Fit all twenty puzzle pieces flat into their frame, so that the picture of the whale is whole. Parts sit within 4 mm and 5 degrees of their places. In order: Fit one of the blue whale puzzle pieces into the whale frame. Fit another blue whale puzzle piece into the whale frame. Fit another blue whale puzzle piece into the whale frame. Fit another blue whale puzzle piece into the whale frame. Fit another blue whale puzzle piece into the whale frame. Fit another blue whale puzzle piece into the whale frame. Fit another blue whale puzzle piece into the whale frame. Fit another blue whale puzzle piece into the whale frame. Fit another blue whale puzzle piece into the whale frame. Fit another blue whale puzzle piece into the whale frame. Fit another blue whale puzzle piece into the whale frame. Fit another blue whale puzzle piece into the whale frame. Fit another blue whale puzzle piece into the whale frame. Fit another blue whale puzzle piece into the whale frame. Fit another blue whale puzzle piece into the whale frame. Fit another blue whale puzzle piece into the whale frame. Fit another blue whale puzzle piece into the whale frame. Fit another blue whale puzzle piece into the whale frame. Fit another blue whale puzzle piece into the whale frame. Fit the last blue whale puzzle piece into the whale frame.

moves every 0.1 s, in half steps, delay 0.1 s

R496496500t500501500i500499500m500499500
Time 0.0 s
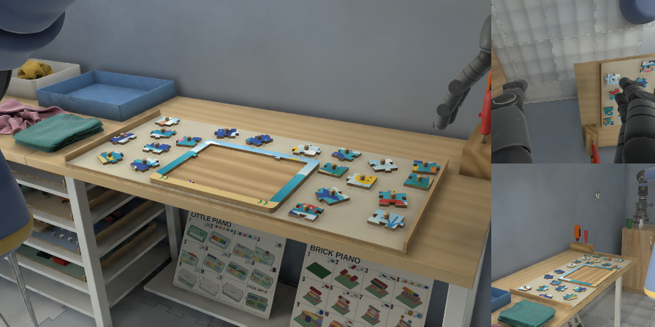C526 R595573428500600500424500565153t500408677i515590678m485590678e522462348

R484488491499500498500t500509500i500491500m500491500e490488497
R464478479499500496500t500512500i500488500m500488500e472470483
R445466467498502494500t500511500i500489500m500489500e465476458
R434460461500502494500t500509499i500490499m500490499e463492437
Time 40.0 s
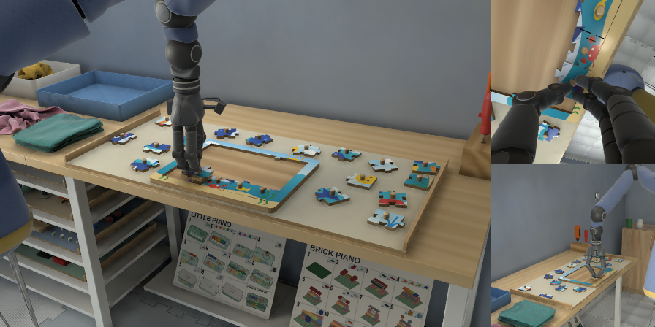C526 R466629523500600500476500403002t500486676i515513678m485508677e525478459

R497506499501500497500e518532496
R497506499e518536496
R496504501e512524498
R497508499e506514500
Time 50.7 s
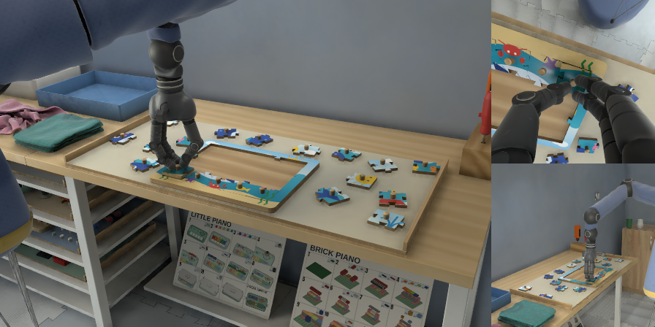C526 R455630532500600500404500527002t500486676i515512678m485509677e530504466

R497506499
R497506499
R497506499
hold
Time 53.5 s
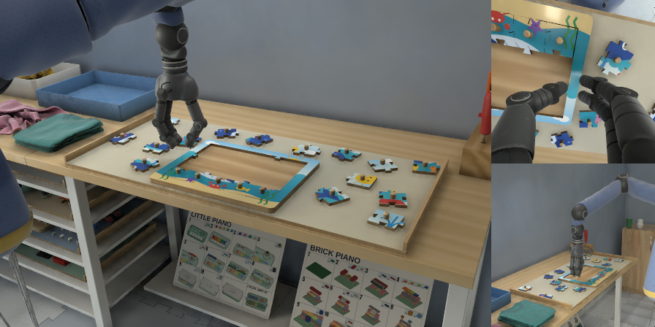C526 R456624554500600499409500542019t500479676i515520678m485520678e522496476

R501502623502526499500e448524571
R502506614502524499500e450528566
R500514590504520499500
R497522555504512499500
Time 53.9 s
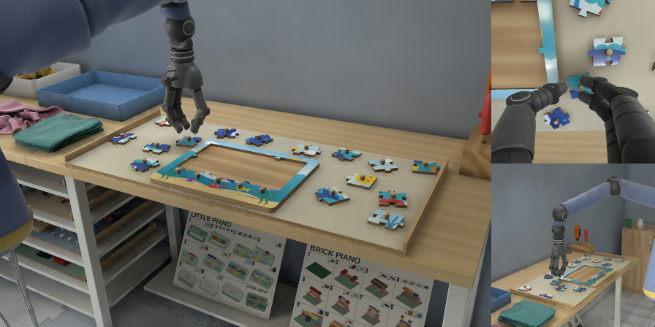C526 R457625580499600499419500559019t500479676i515520678m485520678e510500492

R499520526503506497500
hold
R497502499502500499500
hold
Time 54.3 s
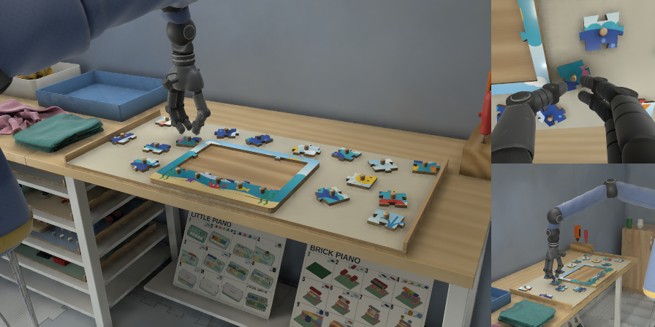C526 R457628585500600500421500562019t500479676i515520678m485520678e506503497

hold
R496498501500500500500
Rt500503500i500496500m500496500
R497504499t500504500i500495500m500495500
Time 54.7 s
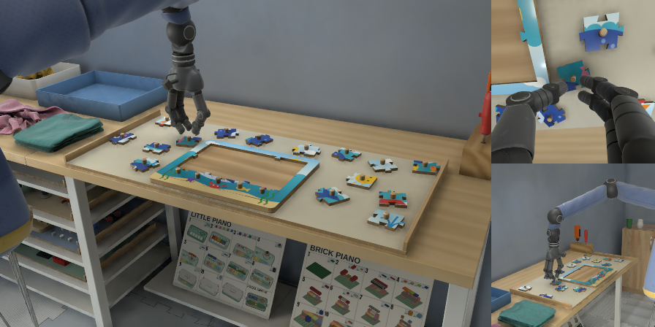C526 R457629585500600500421500562019t500479676i515520678m485520678e506504497

R497514499t500504500i500495500m500495500
R497518499t500504500i500495500m500495500
R498518501t500504500i500495500m500495500
R498512501t500504500i500495500m500495500
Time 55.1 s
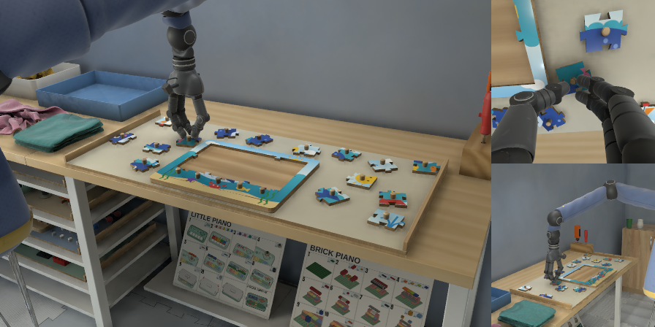C526 R457632585500600500421500562008t500484676i515514678m485514678e506506497

Rt500504500i500495500m500495500
R497500499t500499500i500500499m500495500
Rt500502499i500497499m500499499
Rt500504498i500496498m500499499
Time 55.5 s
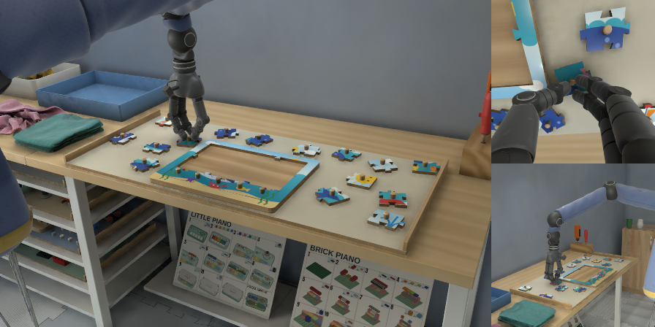C526 R457633585500600500421500562003t500485677i515512679m485509678e507507497

Rm500499499
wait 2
R497474499
R500452496500498500500e501468491
R519446471500484500500
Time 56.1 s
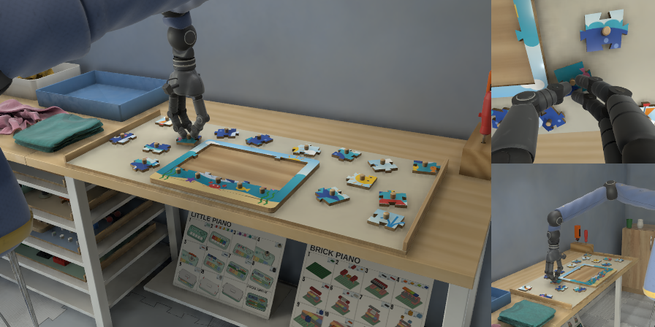C526 R457630585500600500421500562002t500486676i515512678m485507677e507506497

R539458445500468500500
R558474421500456500500
R568488408498450501500e558472421
R573496404498448501500e556472415
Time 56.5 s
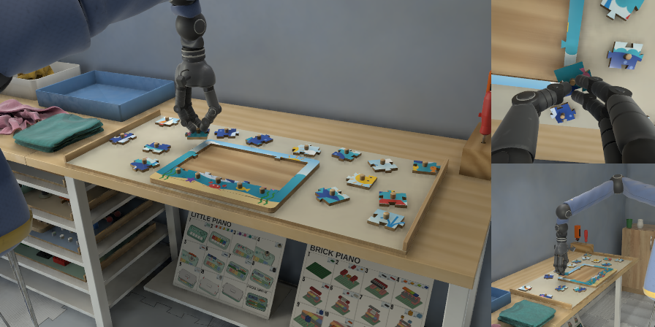C526 R467623572500600501408500539002t500486676i515512678m485507677e515497486

R571498405497446499500e556476411
R570496403499446498500e553478407
R570498403500446500500e547478408
R570498403498446501500
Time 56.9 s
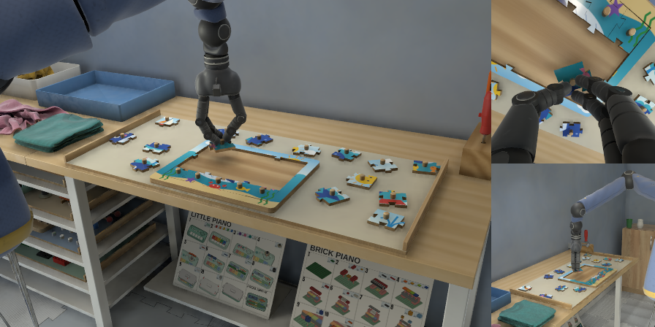C526 R483623551500600501400500500002t500486676i515512678m485507677e526491466

R570498403497446499500
R571496405497446499500
R569498406497446499500e532488403
R564500414500452500500e534510402
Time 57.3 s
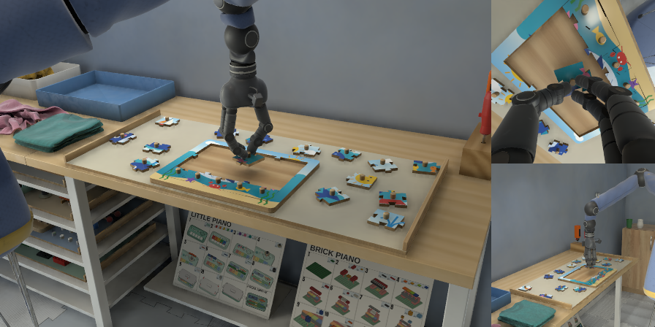C526 R499623529500600500408500460002t500486676i515512678m485507677e536487444

R554506426500458500500e536534409
R538512447497470499500e525532441
R520514469497482499500
R507508489
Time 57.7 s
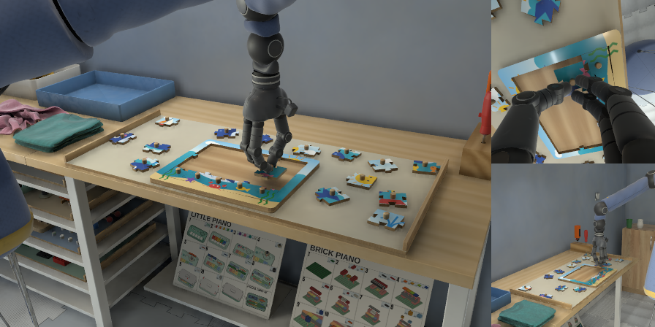C526 R509625515500600501423500436002t500486676i515512678m485507677e542490425

R499500498499498498500
hold
hold
R497498499
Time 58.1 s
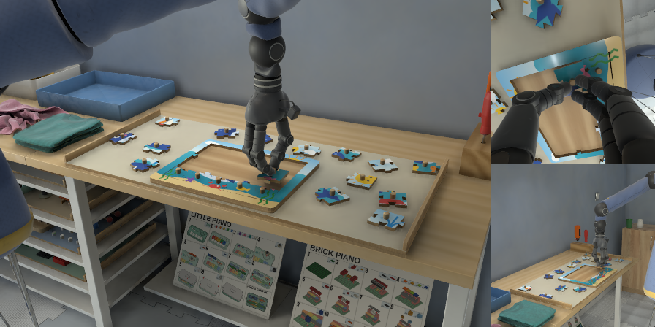C526 R510626514500600500424500435002t500486676i515512678m485507677e542491423

hold
R497498499
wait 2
R497500499
R498504501500502500500
R498508501500504500500
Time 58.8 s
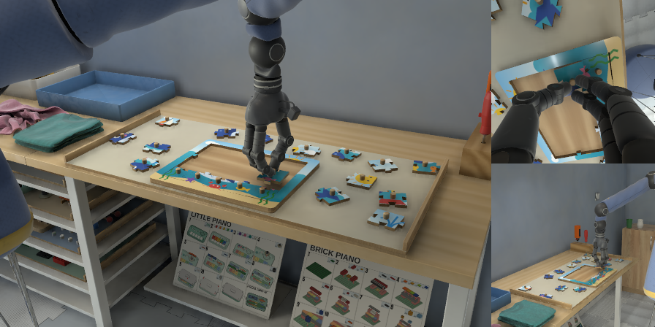C526 R510627514500600500424500435002t500486676i515512678m485507677e543491423

R498508501500504500500
R498508501500504500500
R498506501
R498506501
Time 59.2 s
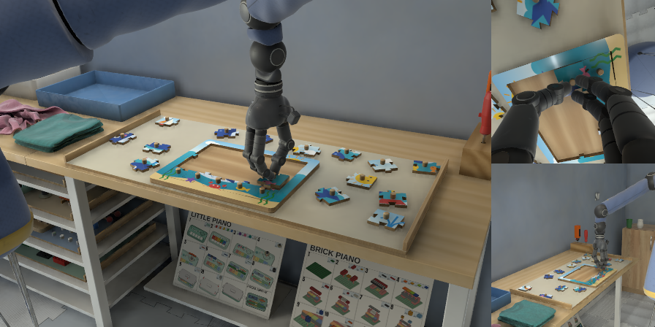C526 R510629514500600500422500437002t500486676i515512678m485507677e543493424

R497506499
R496506500
R496506500
R498506501
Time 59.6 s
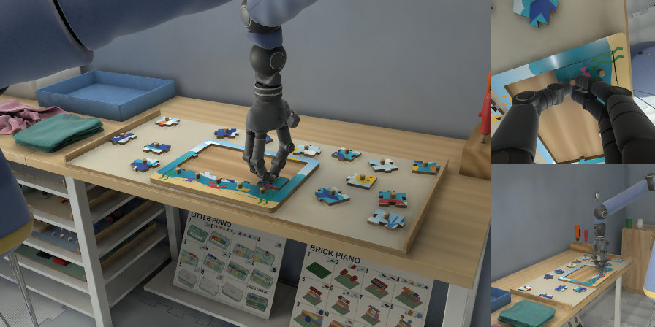C526 R510631514500600500422500437002t500486676i515512678m485507677e543494425

R498506501
R497502499
R497500499
hold
hold
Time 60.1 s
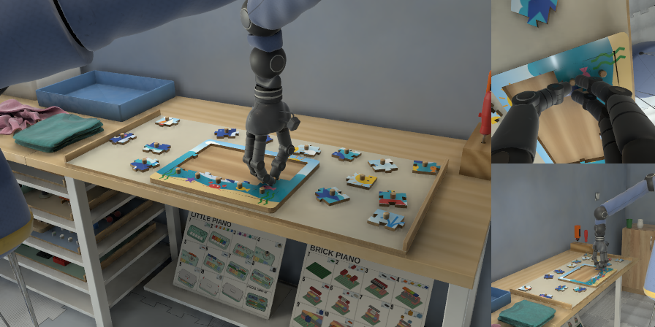C526 R510632514500600500422500437001t500486676i515512678m485507677e543495425

Rt500498500i500502500m500502500
hold
hold
Rt500497500i500502500m500502500
hold
Ri500502500m500502500
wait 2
Rt500501501i500502501m500502500
Ri500503501m500503500
Ri500504501
Rt500501501m500503501
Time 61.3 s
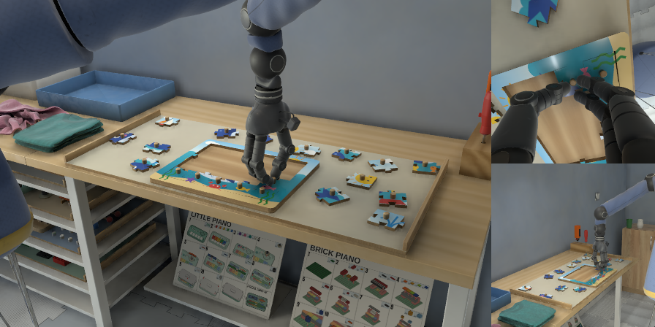C526 R510632515500600500422500437008t500484676i515516678m485513677e543495425

R497496499i500502501
R497476499i500499500m500499500
R496456506t500499499m500499499e494476496
R492456541t500495499i500502499m500504499e486474531
R488468581t500494500i500503500m500505500e479486570
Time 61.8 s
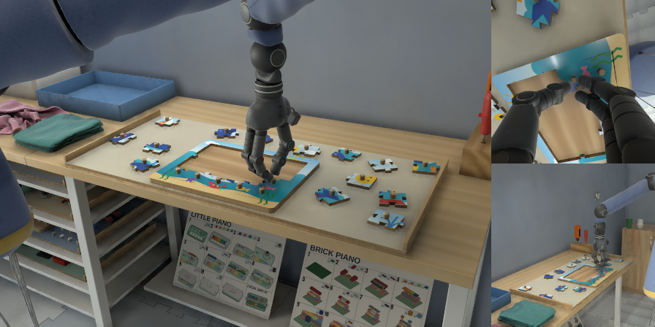C526 R510628515500600500422500437008t500485677i515517678m485514678e543493424

R485484614500502500500m500505501e470496601
R484494628m500503501e465506611
R485496632499502498500
R485496630
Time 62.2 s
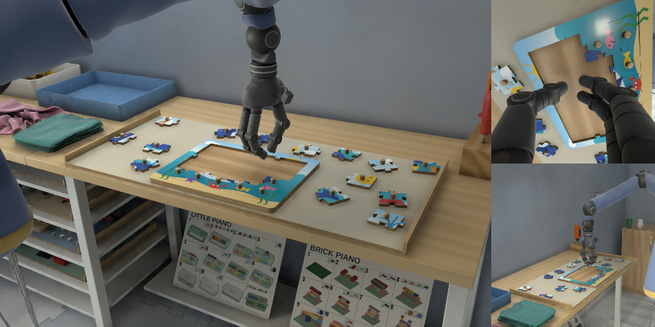C526 R508624537500600500422499438017t500480676i515519678m485518678e536490444

R483496632502502499500
R485500630e447518603
R486504623504502499500
R487510607
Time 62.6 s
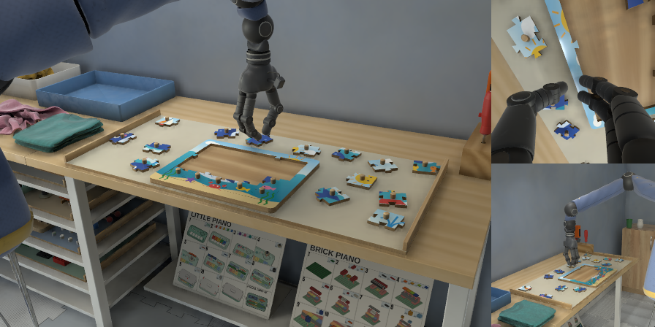C526 R506624566499600499421499439018t500479676i515519678m485519678e525493469

R490518574
R494520541502502499500
R497514514
hold
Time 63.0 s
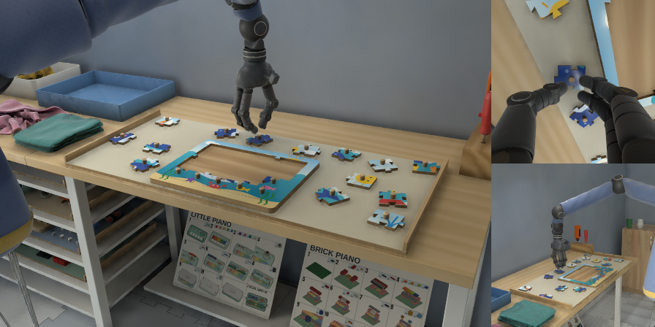C526 R504628583499600499420499440018t500479676i515519678m485519678e517499483

hold
hold
R500506500t500504500i500496500m500496500
R501514502t500505500i500495500
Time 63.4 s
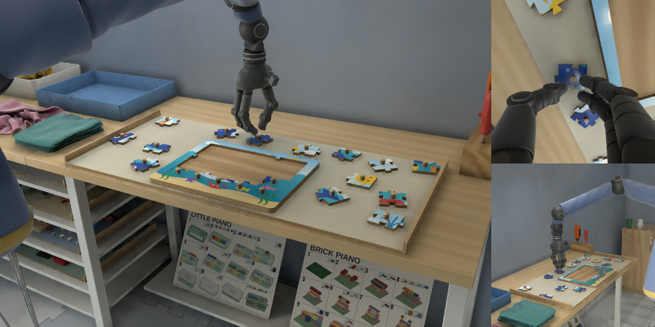C526 R504628584499600500420499440018t500479676i515519678m485519678e517499484

R500518500i500495500m500495500
R499516498t500505500i500495500m500495500
R497510499t500505500i500495500m500495500
R497504499t500505500i500495500m500495500
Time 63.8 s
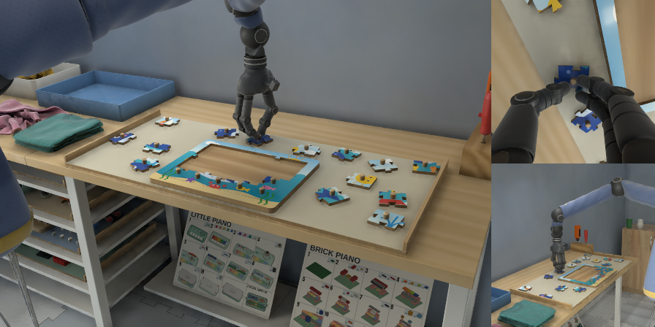C526 R504632584499600500420499440009t500484676i515515678m485515678e517502484

Rt500499500i500500499m500495500
R497500499i500500499m500495500
Rt500504498i500496498m500499499
Rt500506499i500494499m500500499
